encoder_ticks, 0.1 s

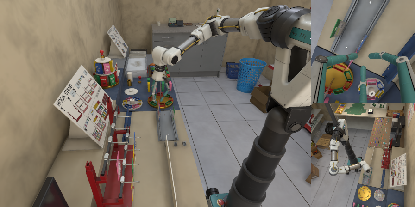R joints 53 76 -78 113 69 -70 40, 466 -434 153, 6 0 -100, 100 0 6, 31, tips 0 -22 199, 19 11 199, -19 11 199. Torso joints 523. Base. Camera 531 526 760, -5 -83 -55, -100 6 0
2651,2909,1164,3338,2832,1257,2508,31,0,-22,199,19,11,199,-19,11,199,523,0,0,2048

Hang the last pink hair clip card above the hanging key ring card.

2619,2941,1158,3301,2838,1317,2453,31,0,-23,199,19,12,199,-19,11,199,523,0,0,2048
